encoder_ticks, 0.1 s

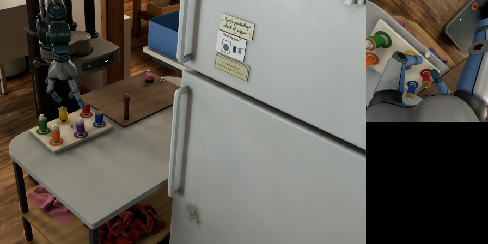R joints 72 -47 13 112 0 55 -114, 432 -304 92, 0 0 -100, 1 100 0, 34, tips 0 -27 157, 123 0 138, 0 27 158, -124 0 138. Torso joints 530. Camera 1808 -1103 988, -57 62 -54, 70 71 7
2864,1509,2200,3317,2050,2672,755,34,0,-27,157,123,0,138,0,27,158,-124,0,138,530

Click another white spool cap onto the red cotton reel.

2866,1507,2235,3345,2050,2610,756,35,0,-27,157,124,0,138,0,27,157,-125,0,138,530
